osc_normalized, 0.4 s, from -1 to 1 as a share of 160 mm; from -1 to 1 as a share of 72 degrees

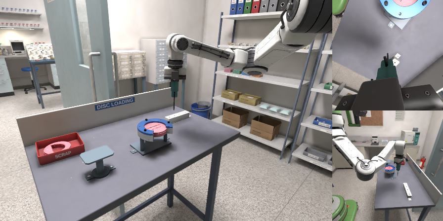R 807 -2 190, 1 -1 -100, 67 74 0, 4. Base. Camera 179 586 441, 71 -61 -36, -65 -76 2

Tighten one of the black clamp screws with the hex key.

[-0.155, 0.311, 0.076, 0.006, 0.002, 0.589, 0.99, 0.000, 0.000, 0.000]
